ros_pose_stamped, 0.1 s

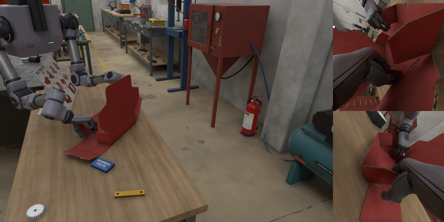R 532 -128 822, 26 13 -96, 7 99 15, 37, tips 15 21 125, 23 73 126, 5 72 125, -11 40 67, -27 38 60. L 560 122 816, 48 3 -88, -27 95 -12, 0, tips 15 -39 124, 21 -51 124, 5 -51 126, -12 -43 56, -28 -40 51. Base. Camera 1364 -749 1447, -47 76 -45, 85 53 1
right_pose: {position: {x: 0.5321, y: -0.1283, z: 0.8222}, orientation: {x: 0.045, y: 0.988, z: 0.072, w: 0.126}}
right_gripper: {position: 0.0367}
right_thumb: {thumb_x: 0.0148, thumb_y: 0.0208, thumb_z: 0.1246}
right_index: {index_x: 0.0228, index_y: 0.0729, index_z: 0.1257}
right_middle: {middle_x: 0.0050, middle_y: 0.0721, middle_z: 0.1255}
right_ring: {ring_x: -0.0113, ring_y: 0.0401, ring_z: 0.0666}
right_little: {little_x: -0.0270, little_y: 0.0375, little_z: 0.0598}
left_pose: {position: {x: 0.5605, y: 0.1221, z: 0.8164}, orientation: {x: -0.149, y: 0.957, z: -0.024, w: 0.246}}
left_gripper: {position: 0.0000}
left_thumb: {thumb_x: 0.0152, thumb_y: -0.0385, thumb_z: 0.1237}
left_index: {index_x: 0.0207, index_y: -0.0505, index_z: 0.1236}
left_middle: {middle_x: 0.0050, middle_y: -0.0514, middle_z: 0.1257}
left_ring: {ring_x: -0.0118, ring_y: -0.0434, ring_z: 0.0559}
left_little: {little_x: -0.0278, little_y: -0.0402, little_z: 0.0506}
base: {forward: 0.0000, left: 0.0000, turn_left: 0.000}

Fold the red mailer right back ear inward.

right_pose: {position: {x: 0.5190, y: -0.1316, z: 0.8338}, orientation: {x: 0.039, y: 0.980, z: 0.085, w: 0.176}}
right_gripper: {position: 0.0360}
right_thumb: {thumb_x: 0.0150, thumb_y: 0.0208, thumb_z: 0.1247}
right_ring: {ring_x: -0.0113, ring_y: 0.0400, ring_z: 0.0657}
right_little: {little_x: -0.0272, little_y: 0.0380, little_z: 0.0605}
left_pose: {position: {x: 0.5590, y: 0.1213, z: 0.8117}, orientation: {x: -0.149, y: 0.959, z: -0.024, w: 0.240}}
left_thumb: {thumb_x: 0.0211, thumb_y: -0.0598, thumb_z: 0.1147}
left_index: {index_x: 0.0197, index_y: -0.0341, index_z: 0.1146}
left_middle: {middle_x: 0.0050, middle_y: -0.0435, middle_z: 0.1221}
left_ring: {ring_x: -0.0117, ring_y: -0.0435, ring_z: 0.0559}
left_little: {little_x: -0.0273, little_y: -0.0395, little_z: 0.0512}
